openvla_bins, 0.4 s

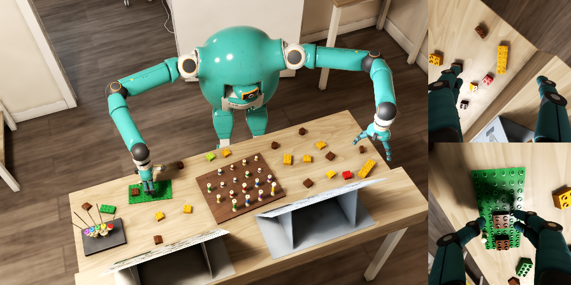R -273 185 1840, 7 63 77, 11 77 -63, 47, tips 0 -33 146, 12 31 147, -12 32 147. L 655 26 1762, 7 61 79, 76 48 -43, 126, tips 0 75 145, 12 -74 147, -12 -74 147. Base. Camera 2362, -6 -61 -79

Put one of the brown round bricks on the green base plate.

180 88 111 130 136 141 105 128 128 128 128 128 128 128 128 128 128 128 128 128 128 128 255 128 128 128 128 128 128 128 128 128 128 128 128
